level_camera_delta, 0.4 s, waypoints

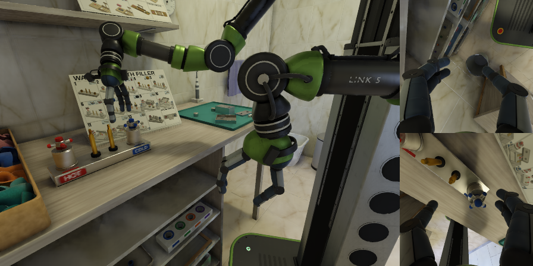R -269 159 612, 1 100 1, -5 -1 100, 108, tips 0 -63 145, 12 62 147, -12 62 147. L 81 263 329, -36 93 9, 91 37 -20, 60, tips 0 39 145, 12 -38 146, -12 -38 146. Base. Camera 314, -1 36 93, 100 2 0

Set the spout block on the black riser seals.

R504498504500500500501t500499500i500500500m500500500 L503498503500500500501t500500500i500499500m500499500 B500500500
